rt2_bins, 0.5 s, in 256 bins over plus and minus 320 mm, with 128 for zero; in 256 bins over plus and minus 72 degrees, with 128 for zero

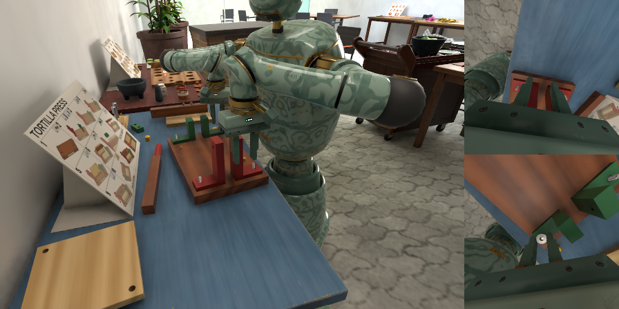R 348 -46 88, 0 1 -100, 81 -58 0, 20. L 443 304 143, 0 0 -100, 99 -11 0, 36. Base. Camera 731 789 483, -40 -76 -51, -88 48 -3

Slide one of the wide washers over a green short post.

0 127 126 125 127 128 129 216 128 128 128 128 128 128 172 128 128 128
